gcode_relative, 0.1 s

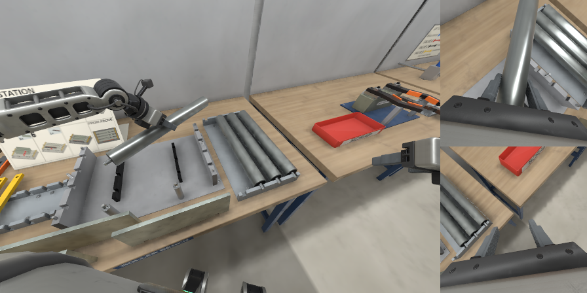R 401 -342 232, 54 -4 -84, -7 -100 0, 62. L 521 301 160, 53 -25 -81, -42 -91 1, 50. Base. Head 11 46. Camera 120 16 504, 68 14 -72, 20 -98 0

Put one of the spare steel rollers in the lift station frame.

T2 G91 G1 X-2.6 Y15.0 Z-0.6 A-0.2 B-0.1 C-4.1 S39.5
